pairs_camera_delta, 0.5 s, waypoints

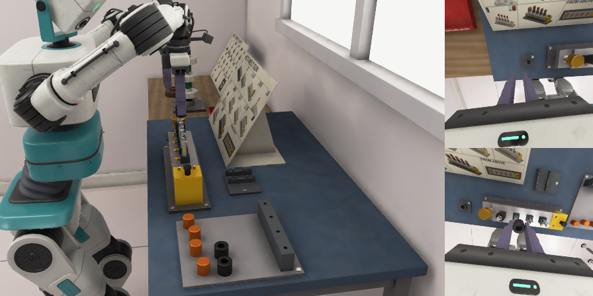R -118 -113 1251, 1 91 42, 16 41 -90, 31. L -194 -227 1538, 1 91 42, 24 41 -88, 21. Base. Camera 627, -1 -90 -43

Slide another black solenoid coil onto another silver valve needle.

R: position x=-3 y=+11 z=+17 rotation rx=+0.5 ry=+0.0 rz=-0.1 grip=-31 | L: position x=+0 y=+0 z=+0 rotation rx=-0.1 ry=+0.0 rz=+0.0 | base forward=+0 left=+0 turn_left=+0.0
